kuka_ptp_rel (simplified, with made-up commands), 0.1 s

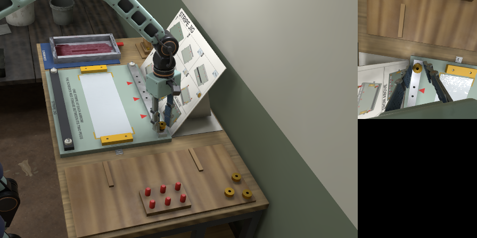R joints 0 54 -3 82 -5 42 -112, 620 -43 65, 4 -10 -99, -91 -41 1, 39. Torso joints 429. Base. Camera 241 -1023 943, 32 71 -63, 94 -32 12

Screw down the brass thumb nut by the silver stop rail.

PTP_REL {A1 3.34, A2 0.23, A3 4.02, A4 -0.28, A5 -2.29, A6 0.56, A7 -10.21}
